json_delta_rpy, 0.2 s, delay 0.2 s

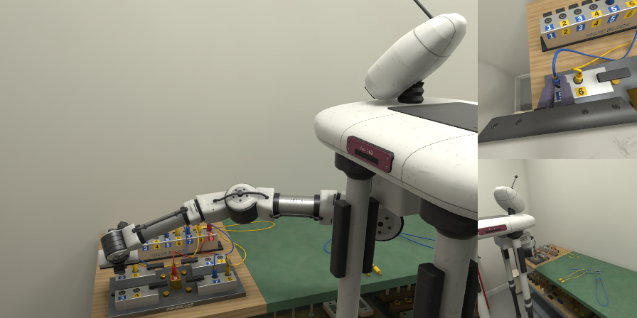R 612 667 87, 72 1 -70, 0 -100 -1, 13. Base. Camera -588 589 774, 93 -24 -29, -26 -96 -2

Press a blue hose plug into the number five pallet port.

{"arm": {"position": {"x": -0.1, "y": 0.1, "z": -4.3}, "grip": 0.00}}
